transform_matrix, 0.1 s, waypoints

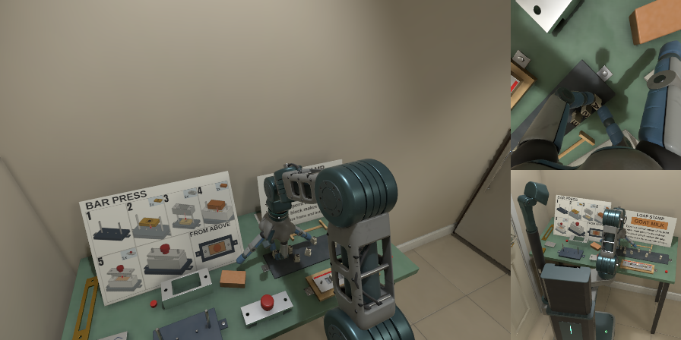R 462 -198 816, 0 0 -100, 99 -10 0, 16, tips 0 -18 158, 124 0 138, 0 17 158, -124 0 138. Base. Camera 19 120 1474, 74 -41 -53, -48 -88 0
matrix: 0.101 0.995 0.002 0.462 0.995 -0.101 -0.001 -0.198 -0.001 0.003 -1.000 0.816; gripper: 0.016; thumb: 0.000 -0.018 0.158; index: 0.124 0.000 0.138; middle: 0.000 0.017 0.158; ring: -0.124 0.000 0.138
base: 0.000 0.000 0.000

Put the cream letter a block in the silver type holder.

gripper: 0.000; thumb: 0.000 -0.013 0.156; index: 0.122 0.000 0.140; middle: 0.000 0.011 0.155; ring: -0.122 0.000 0.139
base: 0.000 0.000 -0.001
